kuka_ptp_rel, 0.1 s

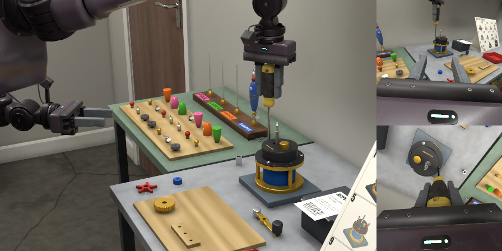R joints 117 56 -124 81 -81 16 104, 520 -412 231, 0 0 -100, -14 99 0, 33. L joints -28 31 -38 121 -13 11 1, 298 -77 159, 50 -87 1, -87 -50 0, 49. Torso joints 780. Base. Camera -629 -1207 693, 69 63 -36, 67 -75 -4

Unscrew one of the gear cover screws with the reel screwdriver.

R: PTP_REL {A1 1.07, A2 -0.36, A3 -1.84, A4 0.41, A5 0.98, A6 0.62, A7 -11.76}
R: GRIP(0.0)
